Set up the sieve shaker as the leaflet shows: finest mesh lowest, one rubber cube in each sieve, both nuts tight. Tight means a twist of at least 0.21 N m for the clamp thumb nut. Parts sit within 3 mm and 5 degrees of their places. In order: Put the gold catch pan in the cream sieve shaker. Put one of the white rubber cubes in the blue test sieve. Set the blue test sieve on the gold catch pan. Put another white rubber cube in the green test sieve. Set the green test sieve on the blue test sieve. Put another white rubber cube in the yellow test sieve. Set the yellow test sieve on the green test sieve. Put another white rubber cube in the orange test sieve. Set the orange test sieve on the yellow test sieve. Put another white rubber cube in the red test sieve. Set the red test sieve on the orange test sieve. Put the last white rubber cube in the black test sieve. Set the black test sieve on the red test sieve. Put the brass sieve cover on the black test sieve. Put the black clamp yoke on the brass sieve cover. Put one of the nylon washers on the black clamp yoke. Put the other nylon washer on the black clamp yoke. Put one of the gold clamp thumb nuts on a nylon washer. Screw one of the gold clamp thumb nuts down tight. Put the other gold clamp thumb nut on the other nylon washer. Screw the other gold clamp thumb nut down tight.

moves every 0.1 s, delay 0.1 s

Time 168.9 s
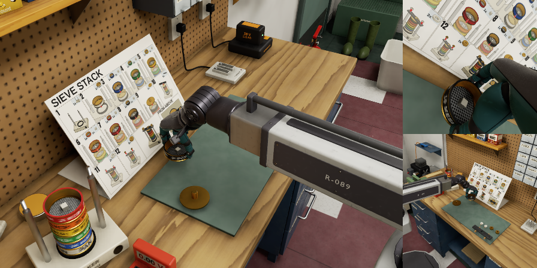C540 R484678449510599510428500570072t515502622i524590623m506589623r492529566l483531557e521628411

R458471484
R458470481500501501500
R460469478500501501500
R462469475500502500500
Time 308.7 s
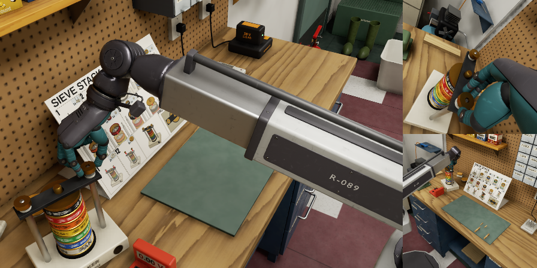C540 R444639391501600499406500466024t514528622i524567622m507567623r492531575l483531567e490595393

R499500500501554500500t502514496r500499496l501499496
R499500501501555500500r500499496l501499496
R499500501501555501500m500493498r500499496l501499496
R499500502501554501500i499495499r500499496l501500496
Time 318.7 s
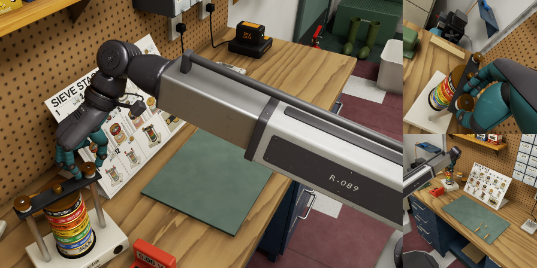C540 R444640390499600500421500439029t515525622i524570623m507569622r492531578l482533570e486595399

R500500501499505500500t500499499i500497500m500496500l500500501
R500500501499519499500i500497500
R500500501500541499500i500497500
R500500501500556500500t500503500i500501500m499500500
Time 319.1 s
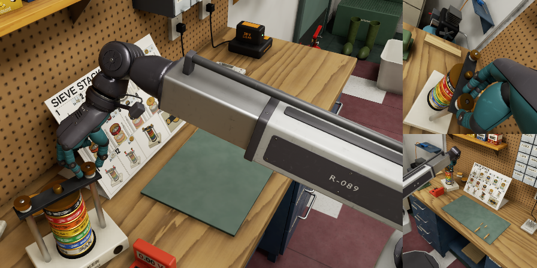C540 R444640391501600500410500456027t515524622i524567623m507566623r492531578l482532570e487595397

R500500501501561501500t500508499i499500500m499498499r500500497l501500498
R500499501501562500500t501512497i499498499m500495498r500499496l501499496
R500499501501562500500t502512497i499496499m500495498r500499496l502499496
R499499501501563500500i500495499m500493498r500499496l502499496
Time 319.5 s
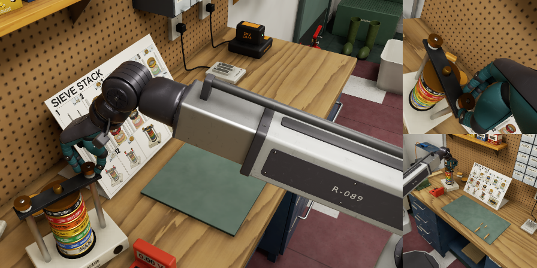C540 R444640391501600498414502550024t514527621i523566622m506566623r492530575l483532567e493595373

R499499501502562500500r500499496l502499496
R499498502502563500500r500499496l501499496
R499498502502563500500t503511497r500499496l501499496
R499499501501563499500r500499496l500499496
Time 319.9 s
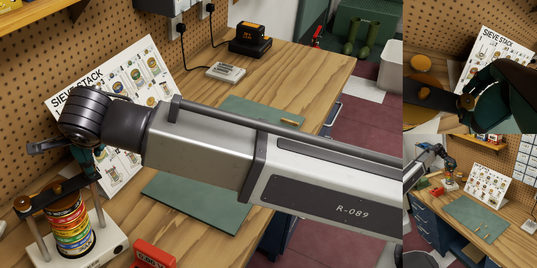C540 R444640391499600499485501599024t514527621i524566622m506565623r492529571l484530562e476595360

R500499501501563499500r500499496l500500497
R500499501501548499500t502506499i500498500m500497499r500500499l500501500
Rt500499500i500499500m500499500r500501502l500500502
R500498502500502499500i500500499m500500499l500500502
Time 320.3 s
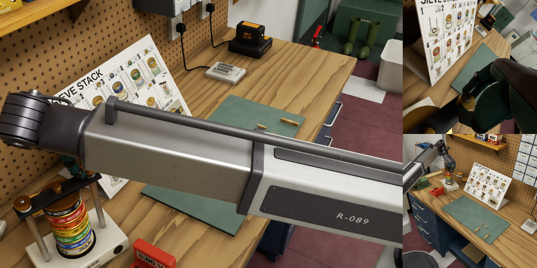C540 R444640391499600500547500588025t514527622i524567623m506566623r492529570l483530560e459595360

R500499502500495499500t500499500i500501500m500500499
R499499501499482499500t500499500m500501500l500500501
R499500501499460500500t500499500i500502500m500502500
R500500501500444500500t500498500i500501500
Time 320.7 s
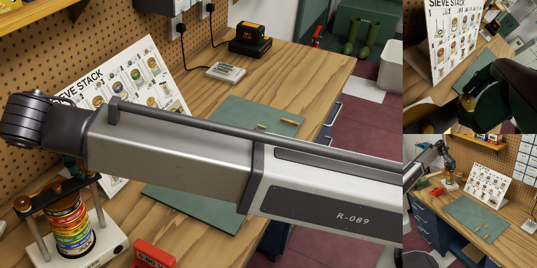C540 R444640391500600499529501596027t514525622i524568623m506568623r492530571l483530561e461595360

R501500501500439501500t500499500m500501500
R501500501500438501500r500500501l500500502
R501500501499438501500t501500500i500501500m500502500r500501503l500501504
R500499500499438501500i500502500m500502500l499501505
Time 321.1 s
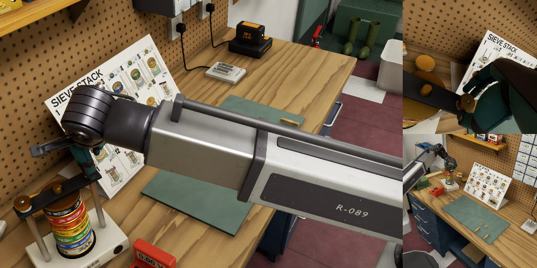C540 R444640391502600500436501577030t514524622i524569623m506569623r492530573l483530563e487595366

R500499501499438502500r499501503l499501505
R501500502499438502500r499501503l499501505
R501500502499438501500l500501502
R500499502499438501500r500500502l500501502
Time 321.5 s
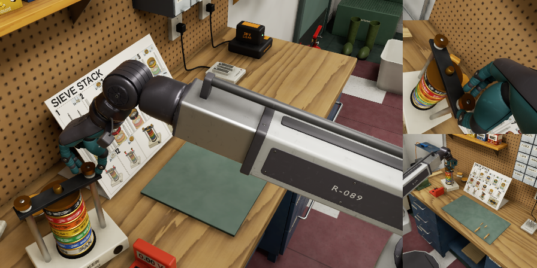C540 R444640390501600501400501499032t515524622i524570623m506571623r491531577l482531568e493595384

R500499502498438501500r500500501l500501502
R500499502498452501500t500503500i500499500m500496500
R500499502498478500500t500505500i500497500m500495500
R501500501t500500501m500495500
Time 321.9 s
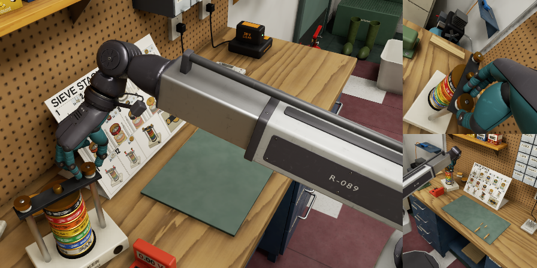C540 R444640391499600501421500439029t515525622i524569623m506568623r491531578l482532570e485595398

Rt500499500i500497500m500497500
R500500501499501500500i500497500
hold
R500500501t501506499i499501500m500498499r500500499
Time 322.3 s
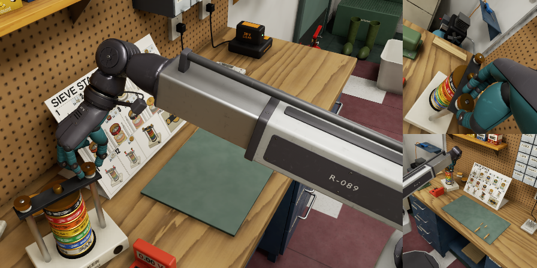C540 R444640390500600500420500440027t515524622i524566623m506566623r491531578l482532570e486595399

R500500501500512500500t501508499i499501500m500497499r500499496l501499497
R500500502500532499500
R501500501500548499500i500499500m500497499r500499496l502499496
R501500501500554500500t501507498m500496499r500499496l502500496
